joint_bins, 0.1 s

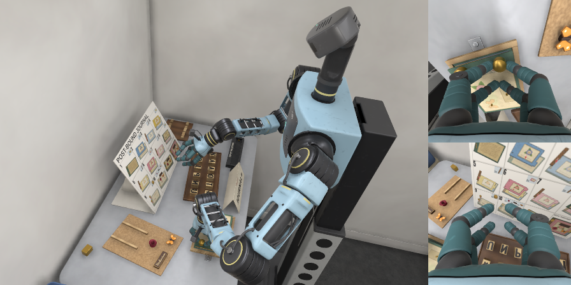R joints -1 25 -34 118 1 -56 115, 483 -82 197, 71 27 -65, 36 -93 0, 16, tips 19 -16 131, 19 16 131, -19 16 131, -19 -16 131. L joints 35 47 -83 106 47 -67 -133, 326 159 48, -2 -7 -100, 96 -29 0, 17, tips 19 16 131, 19 -17 131, -19 -8 127, -19 6 127. Torso joints 810. Base. Camera 254 830 1083, 9 -76 -64, -98 -19 9

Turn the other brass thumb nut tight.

128 128 128 128 128 128 128 38 128 128 128 128 128 128 128 128 128 128 128 128 128 128 128 129 128 128 128 3 128 127 127 128 130 126 128 129 127 128 126 126 128 128 128 128
